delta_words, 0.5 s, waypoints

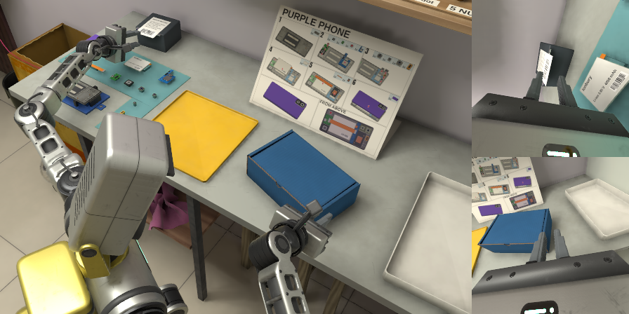R 190 818 588, 59 42 68, 76 0 -66, 16. L -332 886 1366, 52 31 80, -15 95 -27, 30. Base. Camera 973, 1 73 68, 100 -1 0

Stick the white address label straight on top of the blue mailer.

R right 0 open 1 L right 20 down 3 away 42 ccw 1 B500500500
